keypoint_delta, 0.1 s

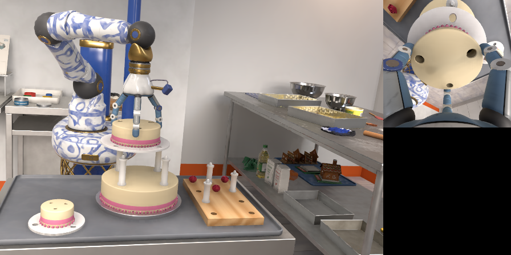R -134 253 1114, 1 100 0, -80 1 -60, 130, tips 0 -74 147, 63 36 147, -62 36 147. Base. Camera 480, 2 21 98, 100 -9 0

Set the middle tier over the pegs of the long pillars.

R519507492489501490513500508t500511502i485492502m515491502 B500500500
